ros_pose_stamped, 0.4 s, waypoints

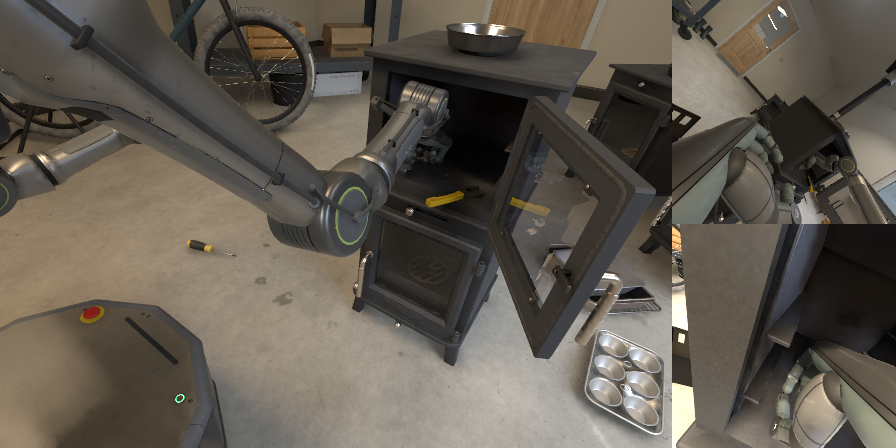R 812 -266 510, 9 20 -98, 100 -2 8, 3, tips 22 40 127, 22 68 128, 8 54 83, -11 49 75, -25 48 67. L 580 72 602, 0 -100 0, -100 0 1, 19, tips 20 -30 128, 20 -82 130, 7 -51 88, -12 -48 78, -26 -47 71. Camera 55 -580 921, 66 46 -59, 59 -81 3
right_pose: {position: {x: 0.8120, y: -0.2657, z: 0.5102}, orientation: {x: -0.707, y: -0.699, z: -0.103, w: 0.043}}
right_gripper: {position: 0.0033}
right_thumb: {thumb_x: 0.0216, thumb_y: 0.0399, thumb_z: 0.1268}
right_index: {index_x: 0.0219, index_y: 0.0684, index_z: 0.1278}
right_middle: {middle_x: 0.0078, middle_y: 0.0537, middle_z: 0.0834}
right_ring: {ring_x: -0.0114, ring_y: 0.0493, ring_z: 0.0746}
right_little: {little_x: -0.0254, little_y: 0.0477, little_z: 0.0670}
left_pose: {position: {x: 0.5804, y: 0.0720, z: 0.6025}, orientation: {x: 0.502, y: -0.499, z: 0.498, w: 0.501}}
left_gripper: {position: 0.0192}
left_thumb: {thumb_x: 0.0202, thumb_y: -0.0296, thumb_z: 0.1281}
left_index: {index_x: 0.0203, index_y: -0.0820, index_z: 0.1295}
left_middle: {middle_x: 0.0075, middle_y: -0.0514, middle_z: 0.0881}
left_ring: {ring_x: -0.0118, ring_y: -0.0477, ring_z: 0.0785}
left_little: {little_x: -0.0257, little_y: -0.0468, little_z: 0.0707}

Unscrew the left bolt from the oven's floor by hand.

right_pose: {position: {x: 0.8118, y: -0.2654, z: 0.5101}, orientation: {x: -0.706, y: -0.699, z: -0.105, w: 0.042}}
right_gripper: {position: 0.0000}
right_thumb: {thumb_x: 0.0188, thumb_y: 0.0485, thumb_z: 0.1251}
right_index: {index_x: 0.0242, index_y: 0.0595, index_z: 0.1249}
right_middle: {middle_x: 0.0078, middle_y: 0.0537, middle_z: 0.0826}
right_ring: {ring_x: -0.0114, ring_y: 0.0494, ring_z: 0.0741}
right_little: {little_x: -0.0259, little_y: 0.0487, little_z: 0.0657}
left_pose: {position: {x: 0.5802, y: 0.0724, z: 0.6025}, orientation: {x: 0.501, y: -0.500, z: 0.498, w: 0.501}}
left_gripper: {position: 0.0196}
left_thumb: {thumb_x: 0.0200, thumb_y: -0.0296, thumb_z: 0.1280}
left_index: {index_x: 0.0199, index_y: -0.0818, index_z: 0.1293}
left_middle: {middle_x: 0.0075, middle_y: -0.0516, middle_z: 0.0869}
left_ring: {ring_x: -0.0119, ring_y: -0.0475, ring_z: 0.0777}
left_little: {little_x: -0.0255, little_y: -0.0466, little_z: 0.0699}
